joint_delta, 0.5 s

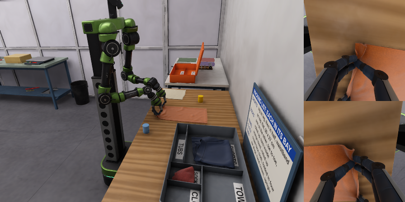R joints -34 -21 116 -25 -59 -134, 365 -73 29, 5 9 -99, -100 8 -5, 0, tips 0 -7 146, 12 5 147, -12 5 147. L joints -30 -22 117 -22 -57 -139, 370 87 30, 5 -8 -100, 100 6 5, 0, tips 0 7 146, 12 -2 145, -12 -3 147. Torso joints 678. Base. Camera 684 -1526 849, -22 88 -42, 97 22 -5

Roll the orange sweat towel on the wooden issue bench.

R586604484646327356500t500526485i500479489m500479489 L578609481632313376501t500475485i500516491m500521488 B500500500
